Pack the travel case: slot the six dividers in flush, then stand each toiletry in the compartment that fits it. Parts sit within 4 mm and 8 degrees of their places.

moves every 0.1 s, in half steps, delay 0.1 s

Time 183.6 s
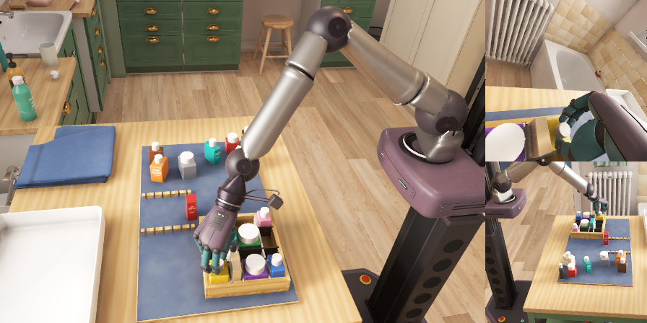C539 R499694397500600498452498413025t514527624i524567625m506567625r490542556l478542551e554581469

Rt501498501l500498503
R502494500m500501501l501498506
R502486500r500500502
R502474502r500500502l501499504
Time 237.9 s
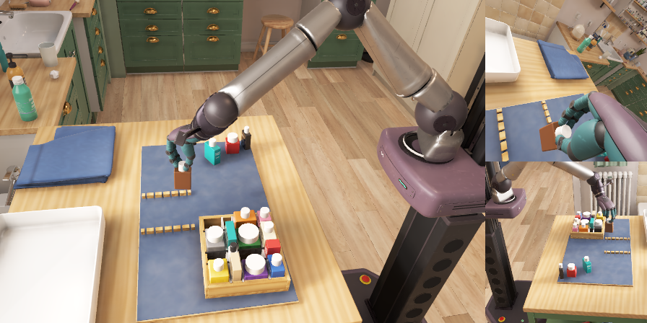C539 R474670451500600500420500560014t516533624i523560624m505564625r490543556l478542551e563568471

R566498383500494500500
R566500383500494500500
R568498383500494500500
R566498383
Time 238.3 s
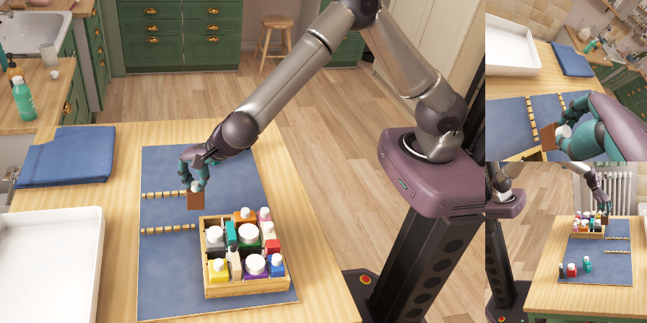C539 R484670432500600500418500558014t515533624i524560624m506564625r490543556l478542551e565565463

R565500387500496500500
R562502394500496500500
R555508407500496500500
R543520427500496500500
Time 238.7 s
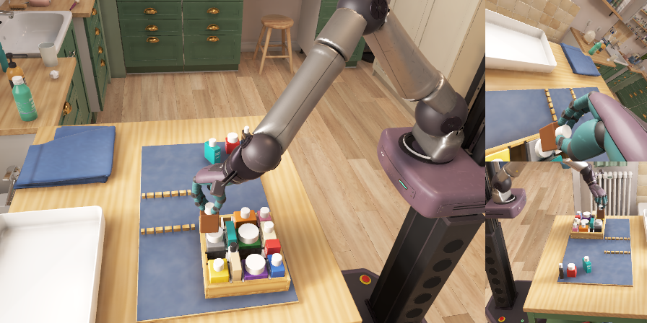C539 R494671415499600500417499556014t515533624i524560624m506564625r490543556l478542551e565565454

R531534449
R518548471
R509552487
R505546497498500500500
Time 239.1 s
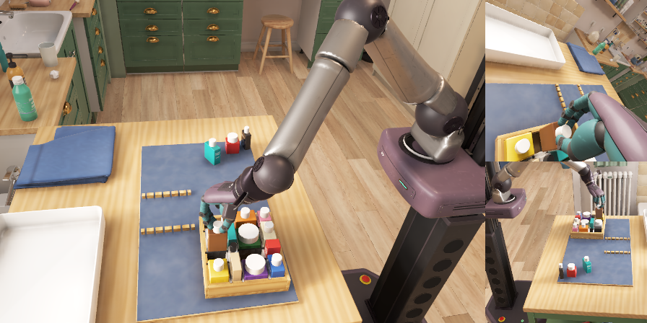C539 R498676408500600501417499555014t515533624i524560624m506564625r490543556l478542551e564567450

R502532500
hold
R502508502
hold
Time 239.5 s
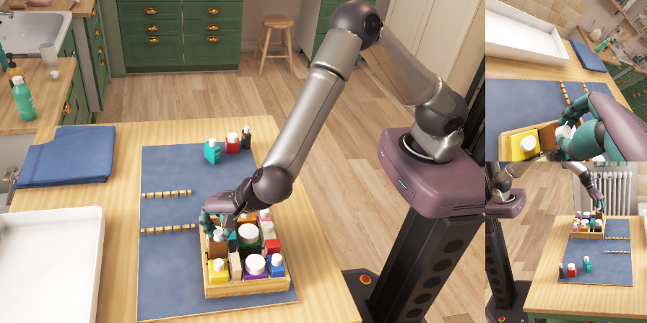C539 R498682408500600500417500555014t515533624i524560624m506564625r490543556l478542551e561571448

hold
R502498502
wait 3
R503498505
hold
hold
R501496504
hold
hold
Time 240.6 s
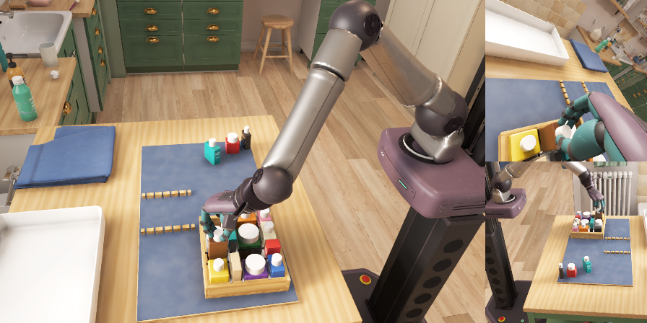C539 R498682408500600500417500555014t515533624i524560624m506564625r490543556l478542551e561571449

R502498502
hold
R500502500502498500500
R500504498506496501500
R499508496
R500510498
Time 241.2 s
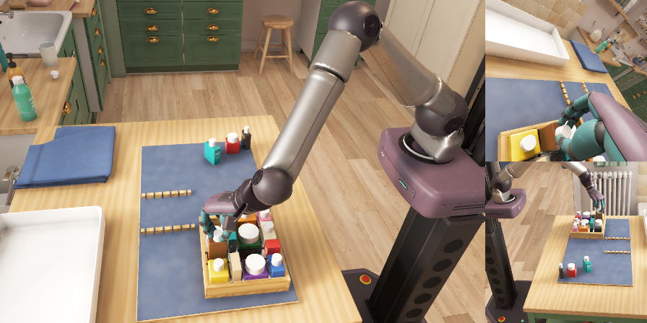C539 R498682407500600502416499554014t515533624i524560624m506564625r490543556l478542551e561571448

R500512500
R502512502502500500500
R502514502
R504514503
